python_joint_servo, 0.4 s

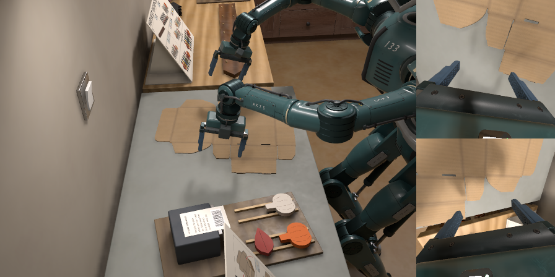R joints 99 47 -104 92 82 -66 -54, 578 -243 100, 36 4 -93, 91 19 36, 110. L joints 92 26 -97 69 87 -77 -51, 609 155 76, 18 -1 -98, -98 8 -18, 110. Torso joints 343. Base. Camera 606 1173 927, 3 -78 -62, -100 0 -5
right.servo_j([1.733, 0.821, -1.812, 1.601, 1.437, -1.155, -0.942])
right.gripper.move(0.110)
left.servo_j([1.608, 0.449, -1.699, 1.200, 1.524, -1.336, -0.887])
left.gripper.move(0.110)
torso.move(0.343)
base.move(0.000, 0.000, 0.000)

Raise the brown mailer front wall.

right.servo_j([1.698, 0.839, -1.733, 1.557, 1.510, -1.350, -0.819])
left.servo_j([1.610, 0.449, -1.698, 1.200, 1.525, -1.337, -0.887])
